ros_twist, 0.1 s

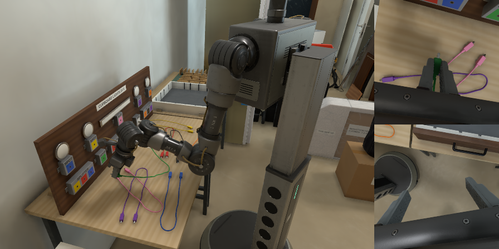R 398 -413 1101, 17 19 -97, 77 -64 1, 101. L 346 569 929, 34 19 -92, 46 -89 -1, 12. Base. Camera -375 935 1572, 59 -64 -49, -73 -68 0

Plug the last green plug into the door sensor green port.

right_twist: {linear: {x: 0.000, y: 0.000, z: 0.000}, angular: {x: 0.00, y: 0.00, z: 0.00}}
right_gripper: {position: 0.101}
left_twist: {linear: {x: 0.211, y: -0.166, z: 0.010}, angular: {x: -0.05, y: 0.06, z: -0.04}}
left_gripper: {position: 0.000}
cmd_vel: {linear: {x: 0.000, y: 0.000}, angular: {z: 0.00}}
